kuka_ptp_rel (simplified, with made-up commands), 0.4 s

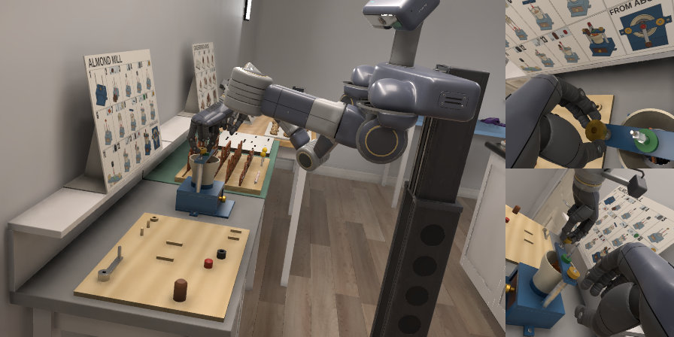R joints 58 48 -28 84 98 -102 -58, 471 -283 216, 22 48 -85, 31 79 53, 20, tips 15 30 124, 21 64 125, 4 64 125, -12 65 122, -28 67 109. L joints -8 100 -93 73 64 -104 111, 516 -61 200, 2 -1 -100, -82 -57 -1, 20, tips 14 -27 124, 24 -62 126, 6 -61 125, -10 -43 56, -22 -42 51. Torso joints 589. Base. Camera 272 1210 549, 7 -95 -29, -99 -11 13

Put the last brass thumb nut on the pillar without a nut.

R: GRIP(19.7)
L: PTP_REL {A1 0.13, A2 -0.46, A3 -0.19, A4 0.22, A5 -0.33, A6 0.26, A7 0.26}
L: GRIP(4.7)
